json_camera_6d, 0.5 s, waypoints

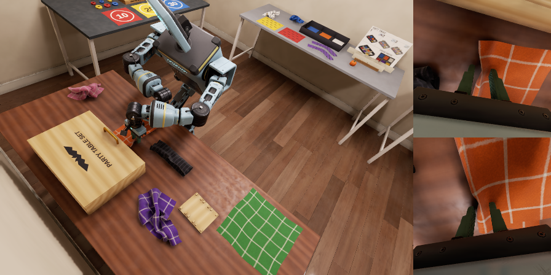R -266 -85 1297, -20 62 76, -75 -60 29, 28. L -378 8 1192, -20 62 76, -75 -60 29, 28. Base. Camera 1005, 19 -62 -76
{"right": {"position": [-0.266, -0.085, 1.297], "rotation": [-0.633, 0.510, -0.582, -0.748, -0.595, 0.293], "gripper": 0.028}, "left": {"position": [-0.378, 0.008, 1.192], "rotation": [-0.631, 0.516, -0.580, -0.750, -0.596, 0.286], "gripper": 0.028}, "base": [0.000, 0.000, 0.000]}

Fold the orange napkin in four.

{"right": {"position": [-0.266, -0.085, 1.297], "rotation": [-0.633, 0.510, -0.582, -0.748, -0.595, 0.293], "gripper": 0.022}, "left": {"position": [-0.378, 0.008, 1.192], "rotation": [-0.631, 0.516, -0.579, -0.750, -0.596, 0.286], "gripper": 0.022}, "base": [0.000, 0.000, 0.000]}
